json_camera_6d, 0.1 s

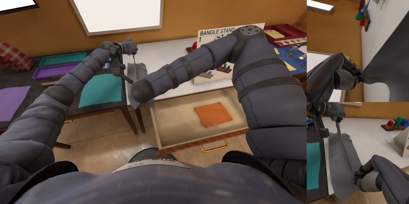R -71 -46 525, -38 37 85, 45 -73 52, 0, tips 15 44 124, 22 52 126, 5 49 126, -13 47 121, -28 49 109. L -137 -338 704, -5 -20 98, -89 45 5, 0, tips 14 -47 123, 22 -52 126, 4 -45 125, -13 -47 122, -28 -49 109. Base. Head -3 58. Camera 1302, 0 -53 -85
{"right": {"position": [-0.071, -0.046, 0.525], "rotation": [-0.807, -0.580, -0.111, 0.452, -0.727, 0.516], "gripper": 0.000, "thumb": [0.015, 0.044, 0.124], "index": [0.022, 0.052, 0.126], "middle": [0.005, 0.049, 0.126], "ring": [-0.013, 0.047, 0.121], "little": [-0.028, 0.049, 0.109]}, "left": {"position": [-0.137, -0.338, 0.704], "rotation": [0.452, 0.869, 0.201, -0.891, 0.453, 0.046], "gripper": 0.000, "thumb": [0.014, -0.047, 0.123], "index": [0.022, -0.052, 0.126], "middle": [0.004, -0.045, 0.125], "ring": [-0.013, -0.047, 0.122], "little": [-0.028, -0.049, 0.109]}, "base": [0.000, 0.000, 0.000], "head": [-0.054, 1.012]}

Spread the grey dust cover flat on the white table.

{"right": {"position": [-0.056, -0.039, 0.535], "rotation": [-0.803, -0.588, -0.096, 0.460, -0.715, 0.527], "gripper": 0.000, "thumb": [0.021, 0.084, 0.099], "index": [0.018, 0.026, 0.113], "middle": [0.005, 0.035, 0.118], "ring": [-0.013, 0.047, 0.121], "little": [-0.028, 0.050, 0.109]}, "left": {"position": [-0.122, -0.331, 0.714], "rotation": [0.452, 0.869, 0.203, -0.891, 0.452, 0.046], "gripper": 0.000, "thumb": [0.022, -0.084, 0.099], "index": [0.019, -0.027, 0.113], "middle": [0.005, -0.034, 0.118], "ring": [-0.013, -0.048, 0.122], "little": [-0.028, -0.049, 0.109]}, "base": [0.000, 0.000, 0.000], "head": [-0.053, 1.012]}
